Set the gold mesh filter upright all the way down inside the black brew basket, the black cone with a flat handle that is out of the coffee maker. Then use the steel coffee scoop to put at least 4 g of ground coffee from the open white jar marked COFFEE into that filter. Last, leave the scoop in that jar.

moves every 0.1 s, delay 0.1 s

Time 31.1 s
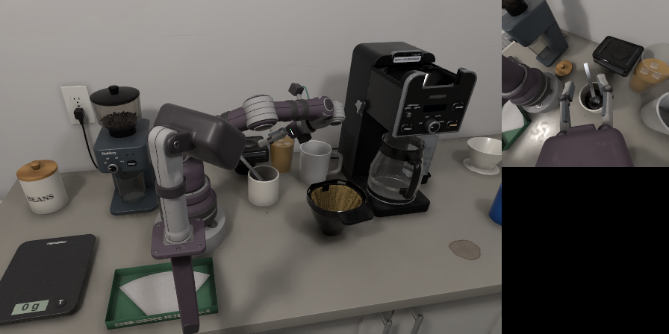C532 R512600446430555546555500584040e504564402

hold
hold
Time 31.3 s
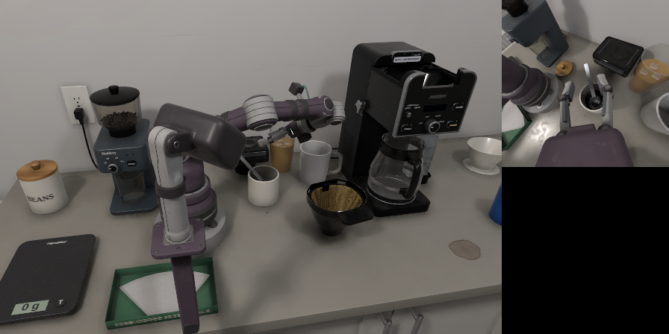C532 R512600446430555546555500584040e504564402

hold
hold
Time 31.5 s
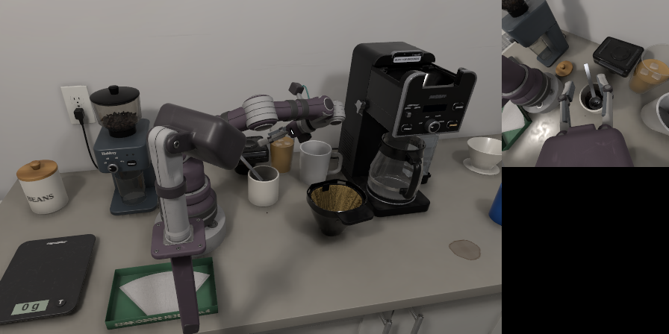C532 R512600446430555546555500584040e504564402

hold
hold
